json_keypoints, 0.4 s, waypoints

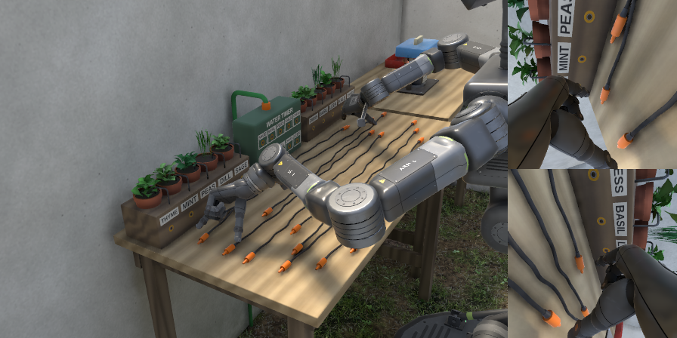R 552 -345 846, 0 -67 -74, 100 0 0, 72, tips 15 -12 123, 15 105 124, 6 44 74, -10 39 65, -22 38 59. L 553 476 845, 0 67 -74, -100 0 0, 72, tips 16 13 123, 15 -105 124, 6 -44 74, -10 -40 66, -21 -39 59. Base. Camera -141 1270 1524, 53 -73 -44, -83 -56 -6
{"right": {"points": [551.9, -263.7, 934.1, 505.9, -344.6, 845.5, 597.5, -344.8, 845.5], "thumb": [15.0, -12.3, 123.0], "index": [15.2, 105.0, 123.9], "middle": [6.3, 43.6, 74.5], "ring": [-10.0, 38.9, 65.0], "little": [-21.7, 38.5, 59.3]}, "left": {"points": [553.2, 395.8, 934.5, 506.8, 476.1, 845.6, 598.7, 476.2, 845.2], "thumb": [15.6, 12.6, 122.9], "index": [15.3, -104.8, 124.0], "middle": [6.1, -43.7, 74.2], "ring": [-9.9, -40.3, 65.8], "little": [-21.5, -38.9, 59.3]}, "base": [0.0, 0.0, 0.000]}

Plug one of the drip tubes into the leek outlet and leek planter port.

{"right": {"points": [557.5, -263.7, 933.9, 521.5, -343.9, 845.2, 590.4, -344.9, 845.0], "thumb": [15.0, 4.1, 122.7], "index": [15.2, 88.8, 122.0], "middle": [6.3, 43.3, 74.2], "ring": [-10.0, 39.8, 65.6], "little": [-21.1, 38.8, 59.1]}, "left": {"points": [558.4, 395.8, 934.1, 522.2, 475.8, 845.1, 592.0, 476.4, 844.8], "thumb": [15.7, -3.3, 123.2], "index": [15.3, -90.0, 124.9], "middle": [6.1, -43.5, 74.0], "ring": [-10.0, -39.5, 65.2], "little": [-20.9, -38.3, 58.9]}, "base": [-0.1, 0.0, 0.000]}
